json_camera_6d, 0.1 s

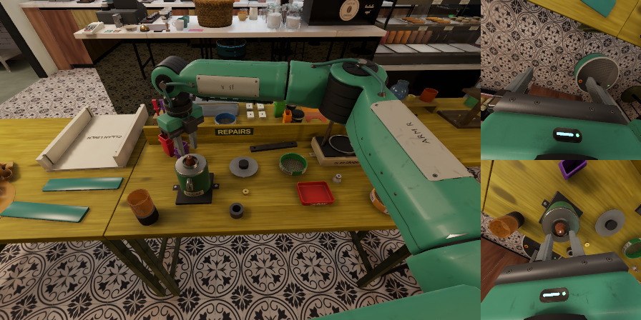R -155 -36 605, -2 72 69, 66 -51 55, 34. L -616 120 311, 0 72 70, 99 -12 12, 110. Base. Head -10 44. Camera 578, 0 -72 -70
{"right": {"position": [-0.155, -0.036, 0.605], "rotation": [-0.752, -0.464, 0.468, 0.658, -0.512, 0.552], "gripper": 0.034}, "left": {"position": [-0.616, 0.120, 0.311], "rotation": [-0.172, -0.685, 0.708, 0.985, -0.119, 0.123], "gripper": 0.110}, "base": [0.000, 0.000, 0.000], "head": [-0.173, 0.768]}

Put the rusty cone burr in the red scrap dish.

{"right": {"position": [-0.155, -0.023, 0.616], "rotation": [-0.753, -0.458, 0.473, 0.659, -0.516, 0.548], "gripper": 0.034}, "left": {"position": [-0.616, 0.119, 0.311], "rotation": [-0.172, -0.686, 0.707, 0.985, -0.119, 0.124], "gripper": 0.110}, "base": [0.000, 0.000, 0.000], "head": [-0.171, 0.768]}
